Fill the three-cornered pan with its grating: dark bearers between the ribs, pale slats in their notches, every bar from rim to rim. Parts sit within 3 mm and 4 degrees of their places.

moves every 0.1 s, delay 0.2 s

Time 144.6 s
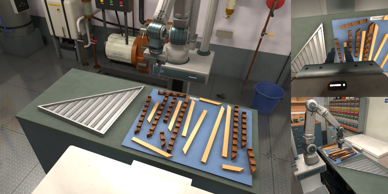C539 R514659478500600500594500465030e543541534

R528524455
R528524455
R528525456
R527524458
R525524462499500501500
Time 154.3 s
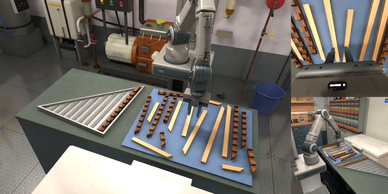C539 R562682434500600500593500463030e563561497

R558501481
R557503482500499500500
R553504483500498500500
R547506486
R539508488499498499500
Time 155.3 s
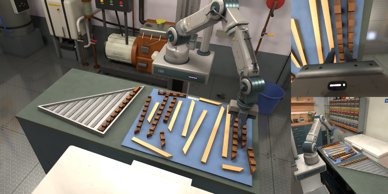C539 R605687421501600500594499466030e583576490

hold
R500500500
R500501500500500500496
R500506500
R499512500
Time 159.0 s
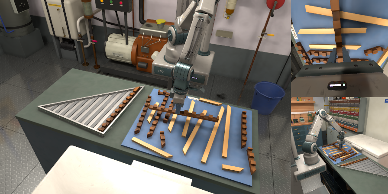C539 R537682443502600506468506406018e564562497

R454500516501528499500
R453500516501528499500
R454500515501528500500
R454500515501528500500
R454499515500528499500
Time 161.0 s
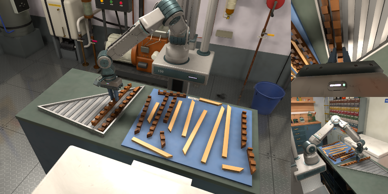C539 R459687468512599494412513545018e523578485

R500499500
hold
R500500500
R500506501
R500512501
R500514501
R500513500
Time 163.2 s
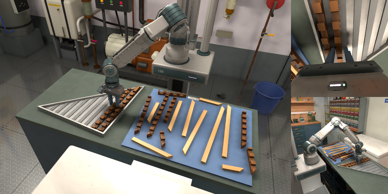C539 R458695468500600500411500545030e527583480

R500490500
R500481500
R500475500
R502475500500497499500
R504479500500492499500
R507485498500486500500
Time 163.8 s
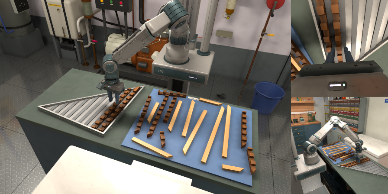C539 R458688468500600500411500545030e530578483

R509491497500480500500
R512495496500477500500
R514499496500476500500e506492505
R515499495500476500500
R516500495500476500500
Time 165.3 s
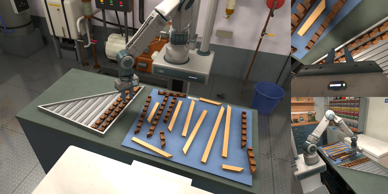C539 R478682462500600500419500441030e536565493

R515500496500476500500
R515500495500476500500
R516500496500476500500
R515500495500476500500
R515500495500476500500
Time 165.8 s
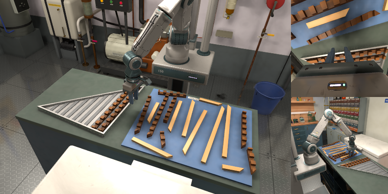C539 R485682460500600500451500413030e538561496

R516501496500476499500
R516500496500476500500
R515499495500476500500
R515500495500476500500
R515500496500476500500
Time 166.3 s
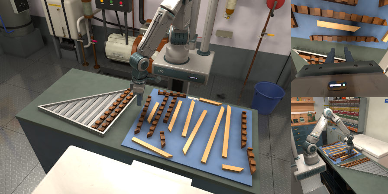C539 R493682458500600500491500400030e538559499

R515500496500476500500
R516500495500476500500
R516500495500476500500
R515500495500476500500
R516500495500476500500
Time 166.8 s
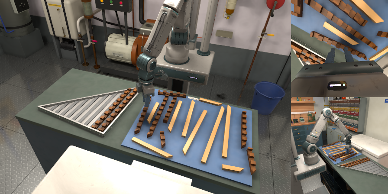C539 R501682455500600499532499405030e539557501

R516500495500476499500
R515500496500476500500
R515501496500476500500
R515503495500476500500
R514505495501476500500
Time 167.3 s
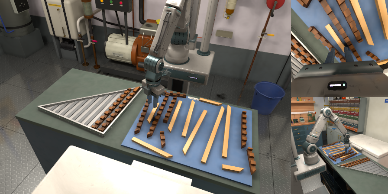C539 R509682453500600499568499427030e539556503

R512506496501478500500
R510508497500481500500
R508508498500486499500
R505508499500492500500
R503506499500496500500
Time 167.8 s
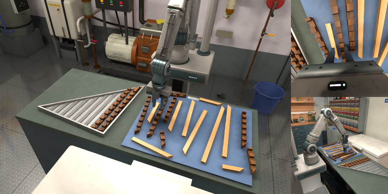C539 R516684451500600500591500459030e538557502

hold
hold
R500500500
hold
R500501500
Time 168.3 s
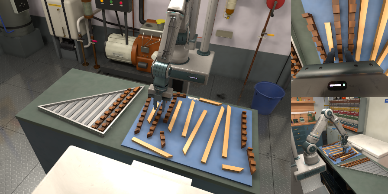C539 R517687450501600500594499466030e538558500

R500506500
R500512500
R500516500
R500515500e500508490
R500511500e501506492
R500507500500500500470
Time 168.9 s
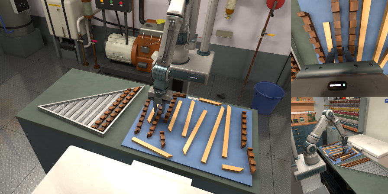C539 R517692450501600500594499466030e537560498

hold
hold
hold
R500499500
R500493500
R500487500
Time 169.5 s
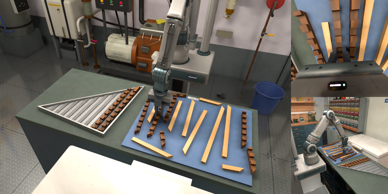C539 R517694450501600500594499466018e537562496

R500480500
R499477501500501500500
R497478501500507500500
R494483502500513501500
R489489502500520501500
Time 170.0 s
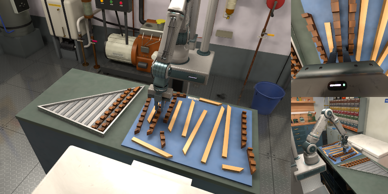C539 R517685451501600500593499463011e539557501

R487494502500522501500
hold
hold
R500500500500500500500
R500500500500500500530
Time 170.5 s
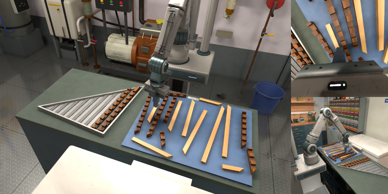C539 R512682451499600500581501441000e540556502

hold
hold
hold
R500500500500498500500
R503503500500493500500
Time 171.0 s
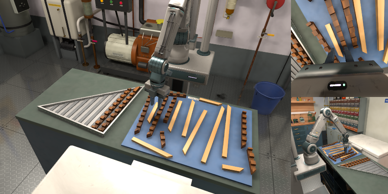C539 R513682451499600500581501441030e540556502

R506507499500487499500
R509510498500483499500
R509511498500482499500
R507509499500487500500
R505506499500492500500
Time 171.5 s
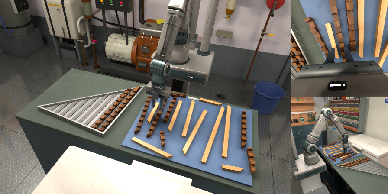C539 R515685451500600500590500457030e539557501

hold
R501501500
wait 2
R500501500
R500506500
R499511500
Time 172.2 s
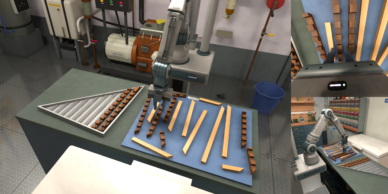C539 R517687450500600500594500466030e538558500

R499515500
R499515500
R500511500
R500506500500500500470
hold
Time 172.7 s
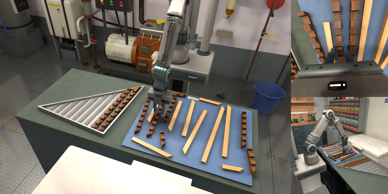C539 R517692450500600500594500466030e537561497

R500501500
hold
R500500500
R500494500
R500488500
R500480500
R500477501500502500500
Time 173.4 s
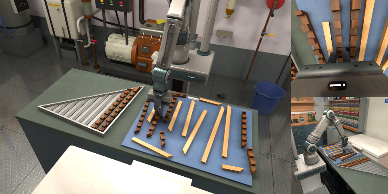C539 R517693450500600500594500466018e537562496

R497478501500507500500
R493483502500513500500
R488489502500520501500
R484493503500526501500
R481497504501528501500
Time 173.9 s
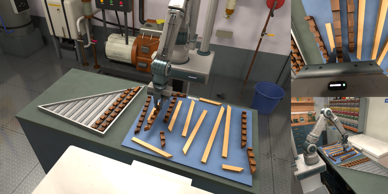C539 R515683451500600500589500455018e539556502

R479499504501529501500
R478500504501529501500
R479500505501528501500
R478500505501528501500
R478500504501528501500
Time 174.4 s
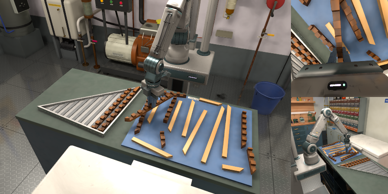C539 R506682452499600501561502421018e540557501

R477499504501528501500
R477499504501528500500
R477499505501529500500
R478500505501529500500
R478500505501528500500
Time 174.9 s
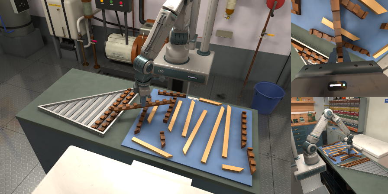C539 R495682455499600504517504401018e538560497

R478500504501528500500
R478500504501528500500
R478500504501528500500
R478499505501528500500
R478499505501528500500e494511490
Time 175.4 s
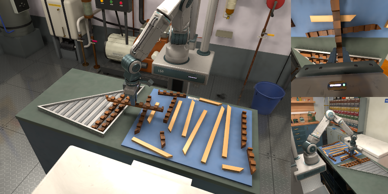C539 R484682457502600506467506406018e535564493

R478500505501528499500
R478500504501529499500
R477500505500529499500
R478499504500528500500
R478500505500528499500
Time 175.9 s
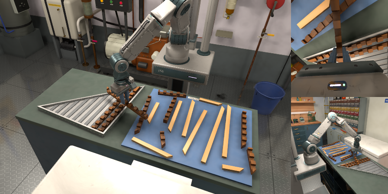C539 R473682459507600506426509433018e531570489

R478499504501528499500
R478500505500528499500
R478500504500528499500
R478501505500529499500
R478501504500529499500
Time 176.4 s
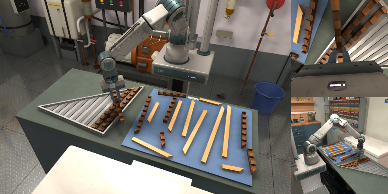C539 R461682462510599502402511481018e523576486

R479503504500528499500
R481505504499527499500
R483508504499524499500
R487508503499520499500
R491508502500513500500
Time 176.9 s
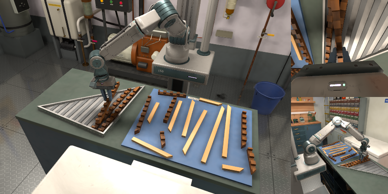C539 R451683463512599497404513525018e518580485

R494507501500507500500
R497505501500503500500
R499502500
hold
hold
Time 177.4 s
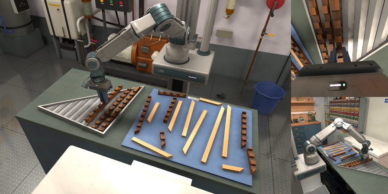C539 R446687464512599493412514545018e514584484

hold
R500506501e501505496
R500512501
R500515500
R499513500
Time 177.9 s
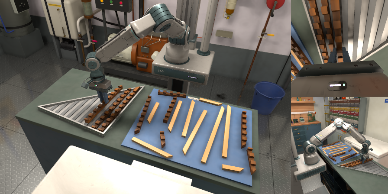C539 R446688464512599493412514545018e514585483

R500510500
R499506499
R497502499
R496501500500500501500
R498504500503500507500
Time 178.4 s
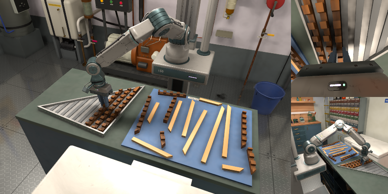C539 R446694464512599493412514545018e513588482

R500505499506500512500
R500504498505500510500
R499502499502500504500
hold
hold
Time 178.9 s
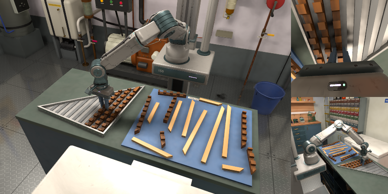C539 R446695464501600499411501545018e519589479

R499502499500500501512
hold
hold
hold
R500495500
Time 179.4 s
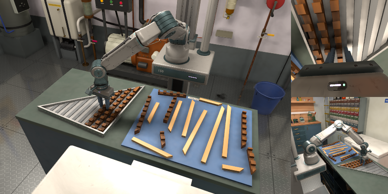C539 R446696464500600500411500545030e519590478

R500489500
R500481500
R501476500
R505475499498499500500
R512479497495498502500
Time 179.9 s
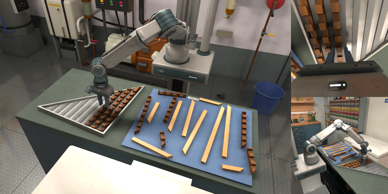C539 R445692464500600499411500545030e520587479

R522485493492496504500
R533491488489495505500
R542495485487494505500
R548498484486494505500
R552500483486494505500e524470524
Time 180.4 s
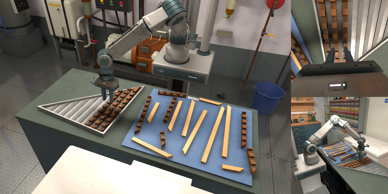C539 R454683461496599489409501541030e528575485

R553502481486495505500
R551503481486494505500
R548503483486494505500
R542504486487495504500e507490512
R535506488489496503500
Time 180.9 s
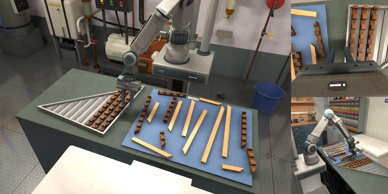C539 R479683452489593465405501531030e537561497

R527506490492496502500
R518506493495497501500
R510504496497499501500
hold
hold
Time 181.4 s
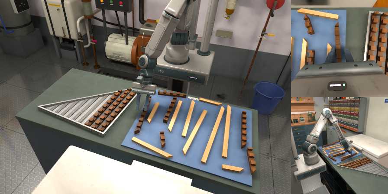C539 R496686447488585449403501524030e544560497

hold
hold
hold
R500507500
R499514501
R499518500
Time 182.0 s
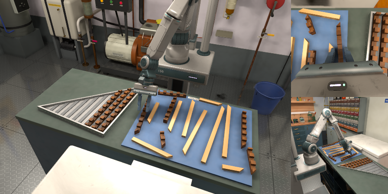C539 R496686447487585449403500525030e544560497

R499516500
R500512500
R500508500500500500470
hold
hold
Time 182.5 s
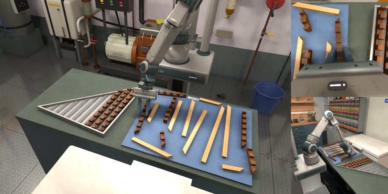C539 R496693447487585449403500525030e545567490

hold
hold
R500494500
R500487501
R500479501
R500476501500499500500
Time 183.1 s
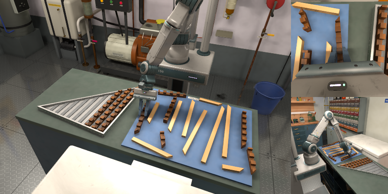C539 R496692447487585449403500525019e545565492

R498478501500494500500
R494483502500487501500
R489489504500480501500
R486494505501475501500
R483497507501473501500
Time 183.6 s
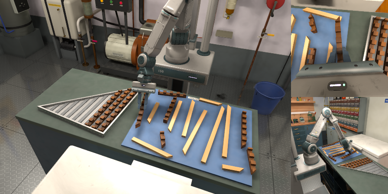C539 R494682447495585447400499509019e539558500

R481499508500473501500
R481500509500473501500
R480500509500473501500
R480500509500473501500
R480500508500473501500
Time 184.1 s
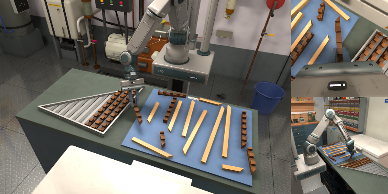C539 R486681451515585450406498467019e529561499

R481500508499473501500e479517491
R481500508499473501500
R481500508499473501500
R480499508499473501500
R481500508499473501500
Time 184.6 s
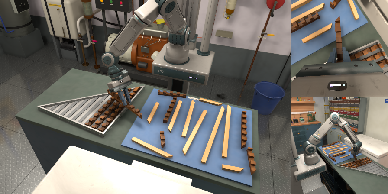C539 R476681455535585461431495428019e518569495

R481500507499473501500
R481500507499473501500
R480500508499473500500
R480500508499473500500
R481500508499473500500
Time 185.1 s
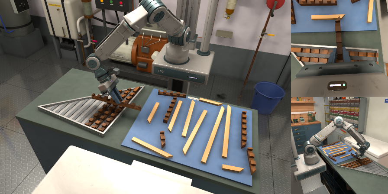C539 R465681459549585481476493403019e504580493

R481499507499473500500e486521494
R481500508499473500500
R481500507499473500500
R481500508499473500500
R481499508499474499500
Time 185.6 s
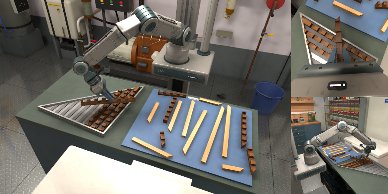C539 R455681463553585504523490403019e496590491

R481500508499473499500
R481501507499473499500
R481502507499473499500
R482504507499473499500
R483505507499474499500
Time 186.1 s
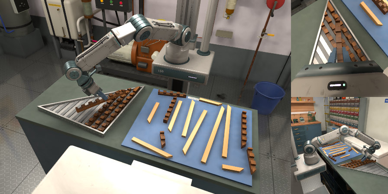C539 R447682466548584524561488421019e492597490

R486507506500477500500
R489509505500481500500
R492509503500487500500
R494507502500493500500
R497504501500497500500
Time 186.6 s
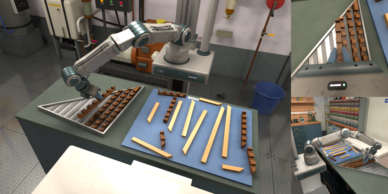C539 R439685469536584540586486451019e490604489

hold
hold
R500506500
R500512500500500499500
R501516501
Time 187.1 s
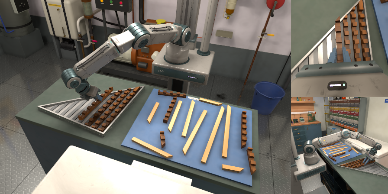C539 R438687470534584542588486455019e489606488

R500514500
R500510500
R499506499
R497503499
R496502499500500501500
